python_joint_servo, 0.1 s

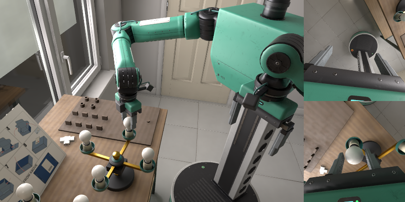R joints 74 43 -85 111 -103 88 -119, 526 -174 201, 0 0 -100, -11 99 0, 54. L joints 101 60 -76 129 -70 105 -107, 411 253 443, 0 0 -100, 0 -100 0, 110. Torso joints 766. Base. Camera 850 454 840, -45 -66 -60, -84 54 4
right.servo_j([1.296, 0.755, -1.485, 1.943, -1.793, 1.545, -2.071])
right.gripper.move(0.054)
left.servo_j([1.768, 1.048, -1.323, 2.257, -1.223, 1.825, -1.876])
left.gripper.move(0.110)
torso.move(0.766)
base.move(0.000, 0.000, 0.000)

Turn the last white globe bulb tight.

right.servo_j([1.299, 0.756, -1.491, 1.944, -1.791, 1.541, -2.165])
right.gripper.move(0.041)
